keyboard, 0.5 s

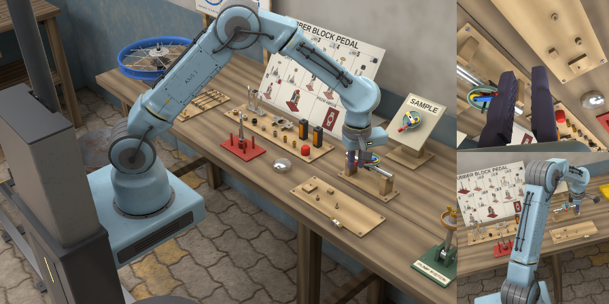R 256 828 1111, -3 100 -2, -96 -4 -26, 15. Camera 1768, -4 57 82, 100 7 0

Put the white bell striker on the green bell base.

> a44 f62 s65 q12 j3
